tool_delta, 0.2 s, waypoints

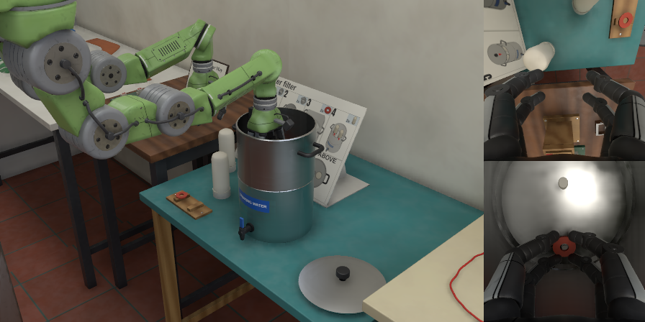R 41 702 1311, 0 100 -1, -70 -1 -72, 11, tips 19 -14 147, 18 13 146, -18 13 146, -18 -12 146. L -131 693 1580, 0 100 0, -83 0 -55, 57, tips 18 37 146, 18 -36 146, -18 -37 147, -18 36 146. Base. Camera 886, -1 47 88, 100 3 0

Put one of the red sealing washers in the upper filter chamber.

R498500501501499500498t499502499i500499500m500498500r500500501 L500500500500500500501t500500500i500500500m500500500r500500500 B500500500
